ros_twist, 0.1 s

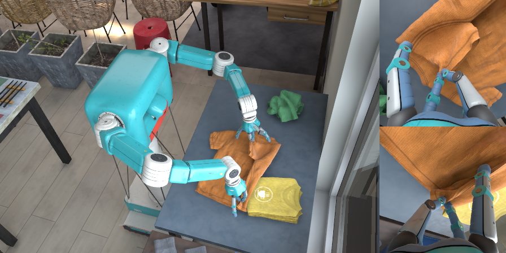R 568 -260 50, 17 0 -99, 99 1 17, 0, tips 0 -1 124, 83 0 119, 0 11 127, -75 0 122. L 555 58 65, 13 -5 -99, -1 -100 5, 0, tips 0 4 124, 75 0 122, 0 -3 127, -76 0 122. Base. Camera 765 -1001 1369, -30 60 -74, 94 32 -12

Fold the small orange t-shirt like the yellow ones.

right_twist: {linear: {x: -0.015, y: 0.003, z: -0.025}, angular: {x: -0.01, y: 0.06, z: 0.00}}
right_gripper: {position: 0.000}
right_thumb: {thumb_x: 0.000, thumb_y: 0.000, thumb_z: 0.000}
right_index: {index_x: 0.000, index_y: 0.000, index_z: 0.000}
right_middle: {middle_x: 0.000, middle_y: 0.000, middle_z: 0.000}
right_ring: {ring_x: 0.000, ring_y: 0.000, ring_z: 0.000}
left_twist: {linear: {x: -0.012, y: 0.009, z: -0.041}, angular: {x: 0.00, y: 0.00, z: 0.00}}
left_gripper: {position: 0.000}
left_thumb: {thumb_x: 0.000, thumb_y: 0.000, thumb_z: 0.000}
left_index: {index_x: 0.000, index_y: 0.000, index_z: 0.000}
left_middle: {middle_x: 0.000, middle_y: 0.000, middle_z: 0.000}
left_ring: {ring_x: 0.000, ring_y: 0.000, ring_z: 0.000}
cmd_vel: {linear: {x: 0.000, y: 0.000}, angular: {z: 0.00}}
